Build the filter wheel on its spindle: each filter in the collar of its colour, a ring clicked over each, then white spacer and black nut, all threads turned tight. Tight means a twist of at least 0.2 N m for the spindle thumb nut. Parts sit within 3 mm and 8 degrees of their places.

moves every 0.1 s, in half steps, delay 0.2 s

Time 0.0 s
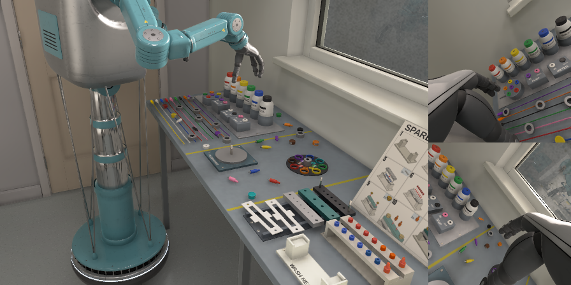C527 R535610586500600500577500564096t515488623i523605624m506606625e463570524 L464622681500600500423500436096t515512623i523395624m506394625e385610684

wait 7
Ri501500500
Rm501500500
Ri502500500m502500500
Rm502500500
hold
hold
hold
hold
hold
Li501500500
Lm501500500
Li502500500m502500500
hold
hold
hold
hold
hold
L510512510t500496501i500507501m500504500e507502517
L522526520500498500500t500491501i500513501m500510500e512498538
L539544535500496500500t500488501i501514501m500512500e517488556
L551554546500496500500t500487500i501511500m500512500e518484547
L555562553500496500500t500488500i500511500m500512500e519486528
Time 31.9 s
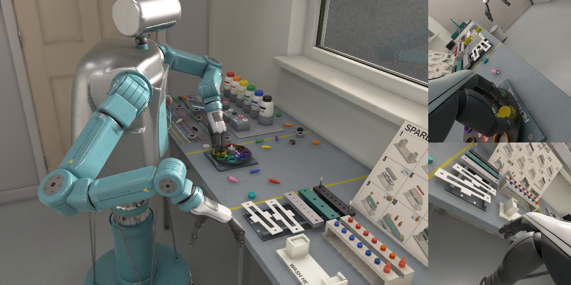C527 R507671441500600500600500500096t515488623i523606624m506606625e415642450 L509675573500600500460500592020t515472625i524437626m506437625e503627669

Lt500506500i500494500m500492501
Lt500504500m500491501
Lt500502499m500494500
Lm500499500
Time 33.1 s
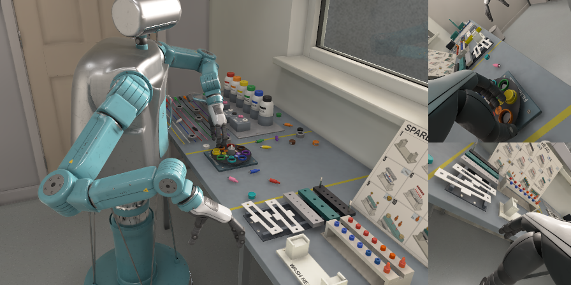C527 R507671441500600500600500500096t515488623i523606624m506606625e415642450 L510672586500600500461500592043t515482625i524424626m506424625e494621681

L501508603500496500500
L503506604
L502506594
L503508573502498501500
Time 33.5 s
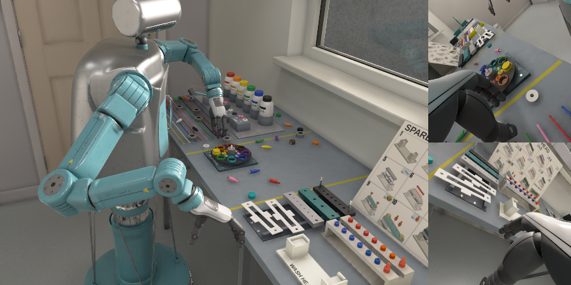C527 R507671441500600500600500500096t515488623i523606624m506606625e415642450 L511673608500600499460500591044t515482625i524424626m506424625e473612695

L501506547
L502504521
hold
L500500500
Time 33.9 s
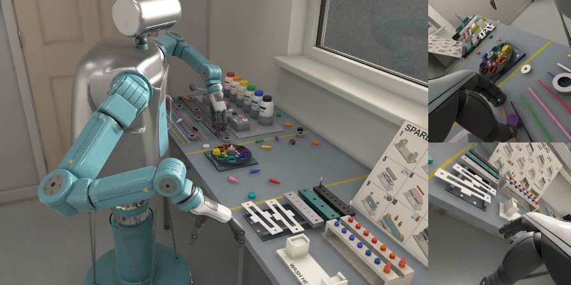C527 R507671441500600500600500500096t515488623i523606624m506606625e415642450 L511675624500600500458500591044t515483625i524424626m506424625e459607699

hold
L500502500t500496500i500503500m500502500
L498518499t500493500i500506500m500505500
L498534499
L498534499t500495500i500506500m500505500
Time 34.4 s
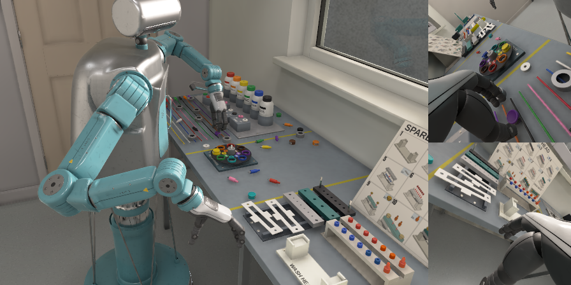C527 R507671441500600500600500500096t515488623i523606624m506606625e415642450 L512675625500600500458500591042t515482625i524424626m506424625e459607699

L500524500t500495500i500506500m500505500
L500512500t500495500i500506500m500505500
L500504500t500495500i500506500m500505500
Lt500495500i500506500m500505500
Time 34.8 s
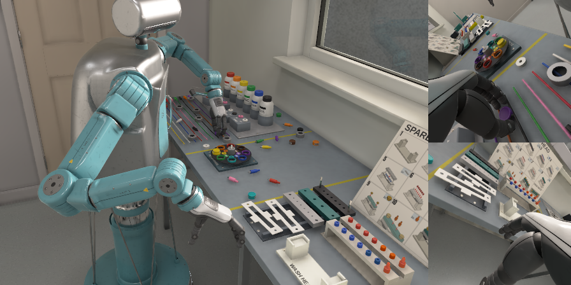C527 R507671441500600500600500500096t515488623i523606624m506606625e415642450 L511681624499600500458500591028t515475625i524432626m506431625e461608699

Lt500498500m500505500
Lt500498499i500503499m500501499
Lt500493498i499504499m500502499
Lt501487496i499505498m500503498
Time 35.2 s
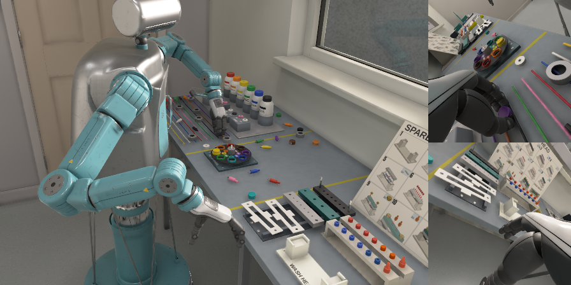C527 R507671441500600500600500500096t515488623i523606624m506606625e415642450 L511682624500600500458500591020t515471625i524438626m506436626e461609699

Lt501486496i499506498m500505498
hold
Li498507498
hold
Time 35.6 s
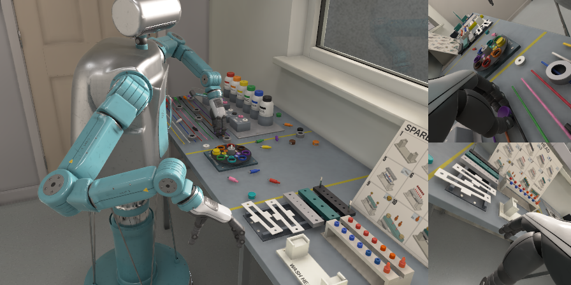C527 R507671441500600500600500500096t515488623i523606624m506606625e415642450 L511682624500600500458500591018t515470624i524438626m506436625e461609699

L501492498
L502476494
L510464478500494500500
L527464451500484500500
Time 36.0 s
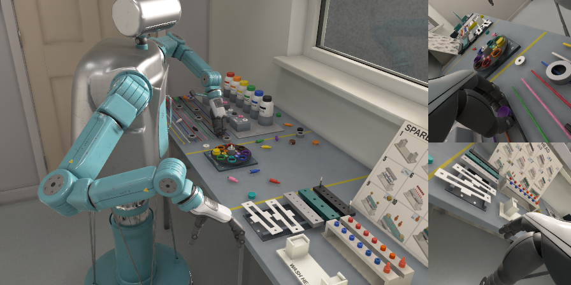C527 R507671441500600500600500500096t515488623i523606624m506606625e415642450 L511681624500600500458500591018t515470624i524438626m506436625e461609699

L539470427500478500500e577520478
L545478414500476500500e596524467
L545484412498474499500
L545490412498472499500
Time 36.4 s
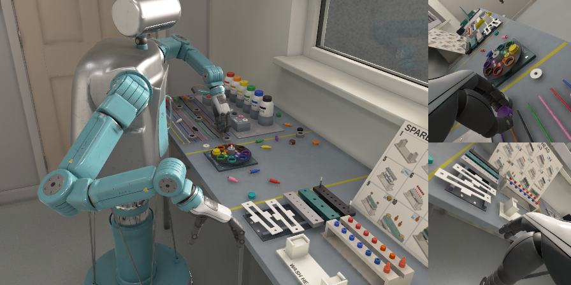C527 R507671441500600500600500500096t515488623i523606624m506606625e415642450 L516674615500600500450500587018t515470624i524438626m506436625e469610697

L546492413500472500500
L547494411500474500500
L546494410498474499500
L545494412498474499500
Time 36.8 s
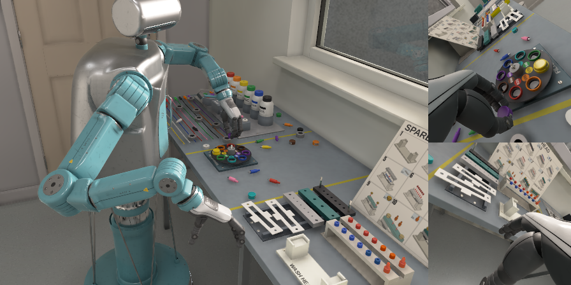C527 R507671441500600500600500500096t515488623i523606624m506606625e415642450 L525672597500600500435499576018t515470624i524438626m506436625e490618685

L539494420501476498500e565518414
L532496437501480498500e549508430
L520498461498488499500
L510502482
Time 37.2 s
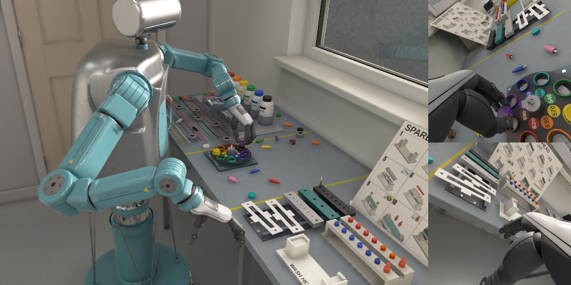C527 R507671441500600500600500500096t515488623i523606624m506606625e415642450 L534670578500600500422500563018t515470624i524438626m506436625e505624667

L502500497500498500500
hold
hold
L498502499
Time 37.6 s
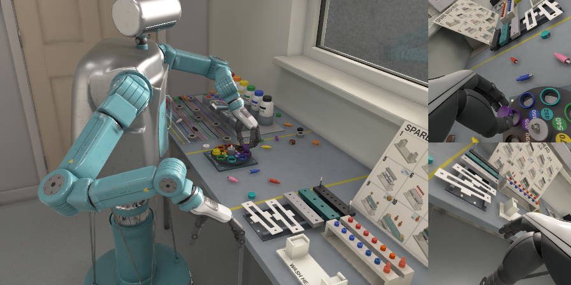C527 R507671441500600500600500500096t515488623i523606624m506606625e415642450 L537670573500600500418500558018t515470624i524438626m506436625e509624660

L496506499
L496514499
L498520499
L500518500
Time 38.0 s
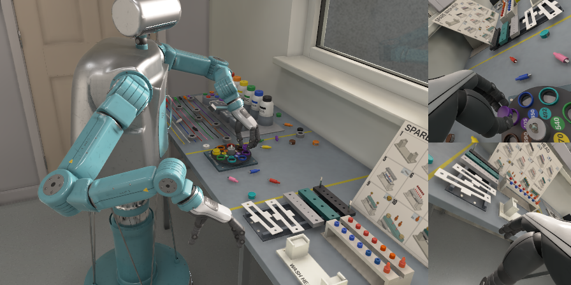C527 R507671441500600500600500500096t515488623i523606624m506606625e415642450 L536671573500600500418500558018t515470624i524438626m506436625e509625660

L500512500
L500510500
L500510500
Lt502489497m500506498
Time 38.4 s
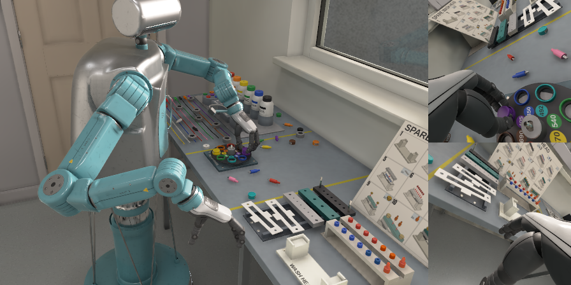C527 R507671441500600500600500500096t515488623i523606624m506606625e415642450 L536674573500600500418500558018t515470624i524438626m506436625e508627660

hold
hold
L499504502500498500500t501494499i500504499m500503499
L497502500500496500500t499500500i500501500m500500501
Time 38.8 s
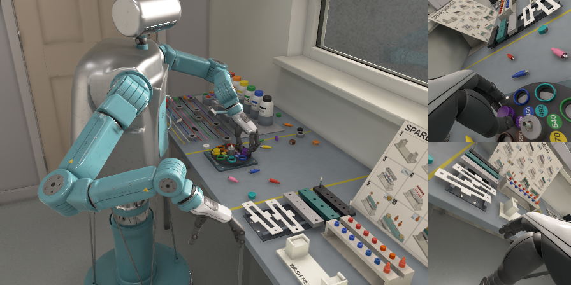C527 R507671441500600500600500500096t515488623i523606624m506606625e415642450 L536675573500600500418500558018t515470624i524438626m506436625e508627660

L497502500500494500500t500501500i500499500m500499500
Lt500501500i499498500m500498500
L500504500500496503500t500502500i499498500m500497500
L500502500t500503500i500497500m500496501
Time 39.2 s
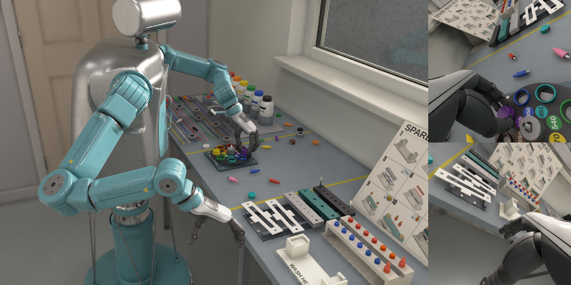C527 R507671441500600500600500500096t515488623i523606624m506606625e415642450 L536675573501600500417501555021t515471624i524437626m506435625e508628660

L500502500500500500500t500505500i500492499m500492501
Li500494499m500491501
Lm500495501
L503492502t500503500i500497500m500498500
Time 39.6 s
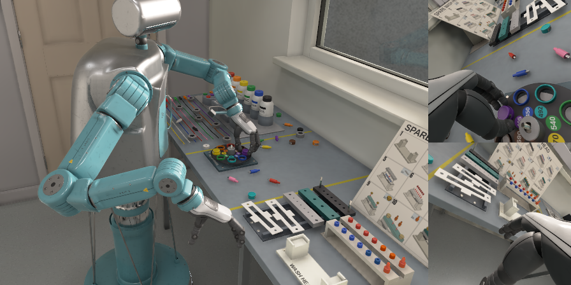C527 R507671441500600500600500500096t515488623i523606624m506606625e415642450 L536676573500600500416500555030t515475624i524431625m506429625e508628660

L508480506t500506500i500495500m500497500
L526476518500498500500
L554486538500496500500
L577498554500496500500
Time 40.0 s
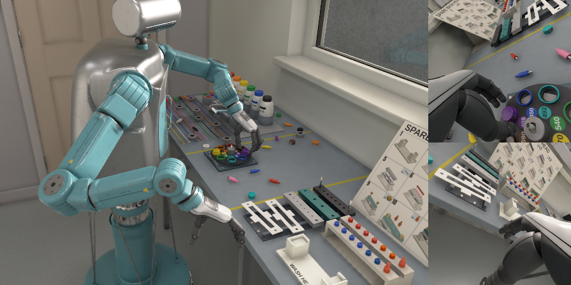C527 R507671441500600500600500500096t515488623i523606624m506606625e415642450 L537673573500600500416500555040t515480624i524426625m506425625e508627660

L585502557500496500500e492478526
L585504557500496500500e495478518
L584504558500496500500
L584504558500496500500
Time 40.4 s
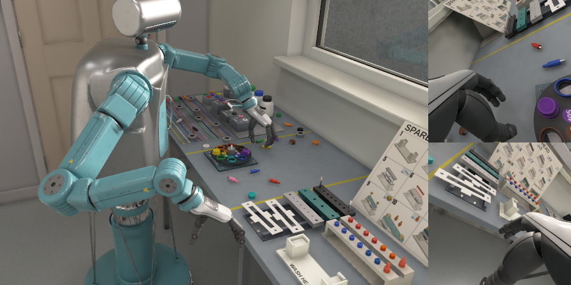C527 R507671441500600500600500500096t515488623i523606624m506606625e415642450 L553672584500600500415500552043t515482624i524424625m506423625e507623665

L584506558500496500500
L584506558501494498500
L583504556
L575504550501496498500
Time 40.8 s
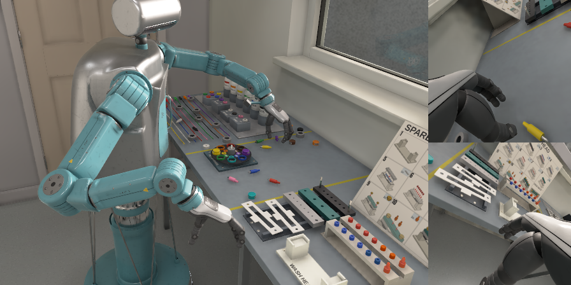C527 R507671441500600500600500500096t515488623i523606624m506606625e415642450 L571674596499600500413499550043t515482624i524424625m506423625e507620667

L559506541
L538506526498498499500
L516502511
hold
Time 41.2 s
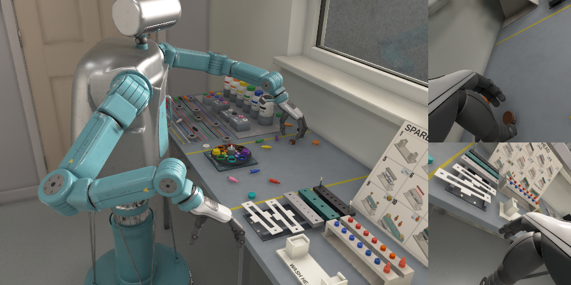C527 R507671441500600500600500500096t515488623i523606624m506606625e415642450 L585675605500600500412500548043t515482624i524424625m506423625e509620663

hold
hold
L500520500t500494500i500504500m500505500
L500538500e502510494
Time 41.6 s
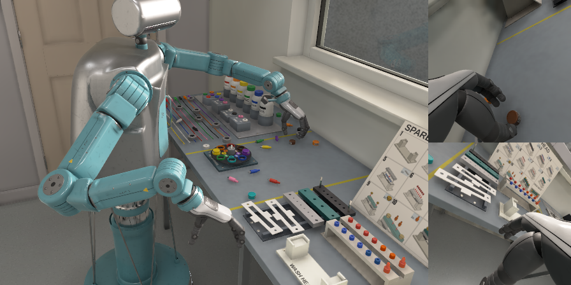C527 R507671441500600500600500500096t515488623i523606624m506606625e415642450 L587675606500600500412500547043t515482624i524424625m506423625e509620663

L500538500502500501500t500494500i500504500m500505500
L500522500t500495500i500504500m500505500
L498510499t500496500i500504500m500505500
Lt500496500i500504500m500505500
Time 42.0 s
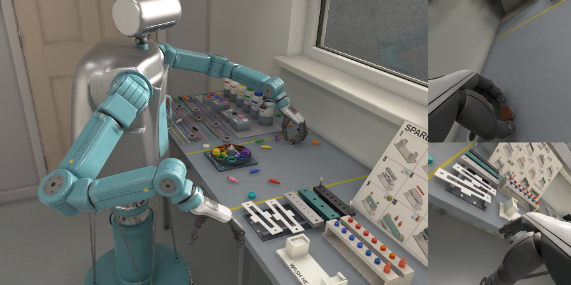C527 R507671441500600500600500500096t515488623i523606624m506606625e415642450 L587681606500600500412500547032t515476624i523428625m506429625e509621662

Lt500496500i500504500m500505500
L500500500t500496500i500504500m500505500
Lt500496500i500504500m500506500
Lt500501499i500504500m500500499
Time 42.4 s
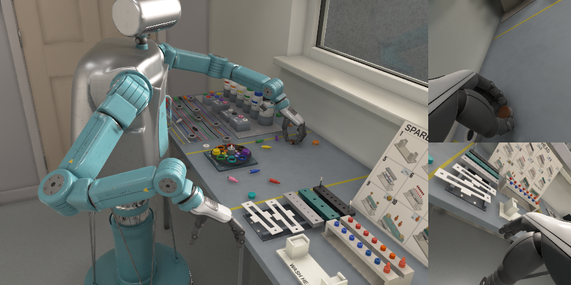C527 R507671441500600500600500500096t515488623i523606624m506606625e415642450 L586682606500600500412500547022t515471625i523434625m506435626e509622662

Lt500501499i500504500
Lt500498499i501500500m500502499
Lt501492499i500500499m500505499
Lt501488498i499502499m500506499
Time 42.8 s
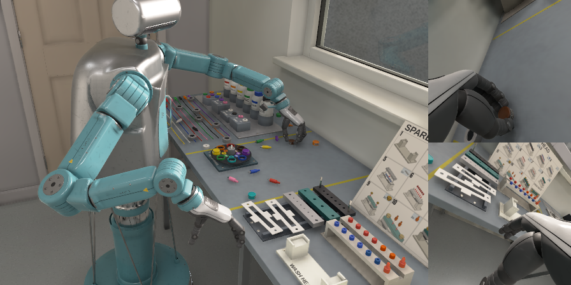C527 R507671441500600500600500500096t515488623i523606624m506606625e415642450 L586682606500600500412500547021t515473624i524437625m506436625e509622662

Lt501490498i499503499
L497492498500498500500i499504499
L491480496500496500500m500506498
L470472487500490500500
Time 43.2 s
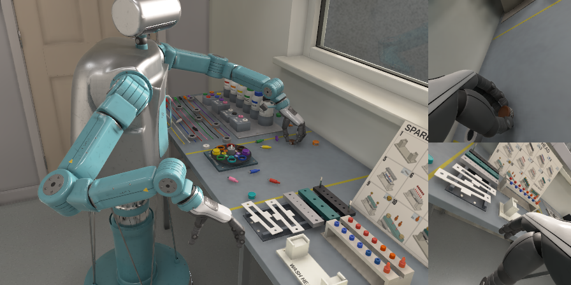C527 R507671441500600500600500500096t515488623i523606624m506606625e415642450 L586681606500600500412500547019t516470624i524436625m506436626e509622662

L441474473500478500500
L419480463500470500500t500490497m500507497
L411486460500468500500t500489497i500505499
L411488457500468500500t500488497m500508497
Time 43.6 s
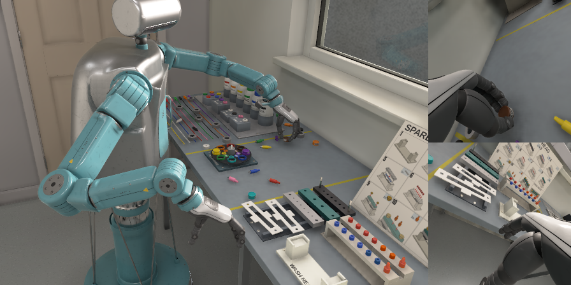C527 R507671441500600500600500500096t515488623i523606624m506606625e415642450 L578676602500600500407500537019t516470624i524437625m506437626e507621665

L411486457500468500500i499505499
L409486456499468502500e508512481
L409488459499468502500e515512471
L409488459499468502500e519518459
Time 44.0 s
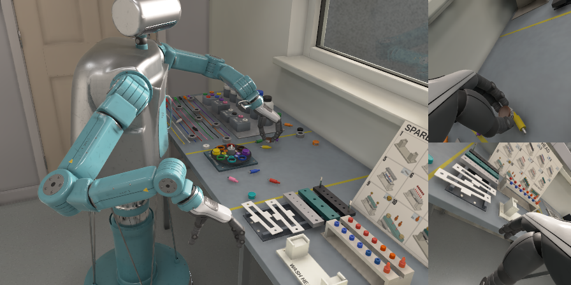C527 R507671441500600500600500500096t515488623i523606624m506606625e415642450 L559673594501600500401501515018t516470624i524437625m507437626e506624666

L411488457502468501500e522524447
L420490461502472501500e521524442
L436496470500478503500e516522450
L461500482500486503500
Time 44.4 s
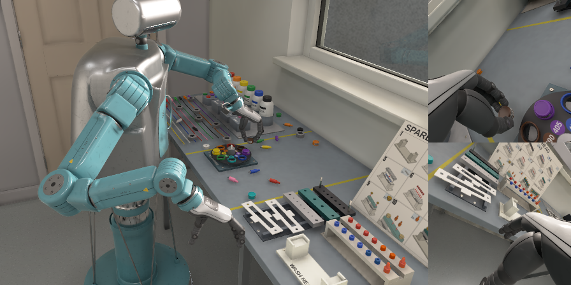C527 R507671441500600500600500500096t515488623i523606624m506606625e415642450 L540671586501600500400501492018t515470624i524437625m507437626e509628659

L484502491
hold
L500500500
hold
